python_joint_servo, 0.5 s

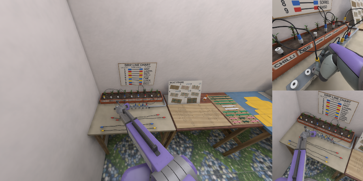R joints -18 70 132 -52 -43 134, 767 129 48, 60 27 -75, 35 -94 -6, 0, tips 19 37 104, 19 59 103, 7 32 70, -8 29 63, -17 31 56. Torso joints 704. Base. Camera 37 153 893, 75 -17 -64, -23 -97 0
arm.servo_j([-0.309, 1.225, 0.132, -0.916, -0.750, 2.338])
arm.gripper.move(0.000)
arm.move_thumb(0.019, 0.037, 0.104)
arm.move_index(0.019, 0.059, 0.103)
arm.move_middle(0.007, 0.032, 0.070)
arm.move_ring(-0.008, 0.029, 0.063)
arm.move_little(-0.017, 0.031, 0.056)
torso.move(0.704)
base.move(0.000, 0.000, 0.000)

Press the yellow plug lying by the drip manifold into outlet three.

arm.servo_j([-0.309, 1.207, 0.138, -0.927, -0.741, 2.356])
arm.move_thumb(0.021, 0.060, 0.087)
arm.move_index(0.023, 0.040, 0.089)
arm.move_middle(0.007, 0.032, 0.069)
arm.move_ring(-0.008, 0.028, 0.062)
arm.move_little(-0.017, 0.031, 0.057)
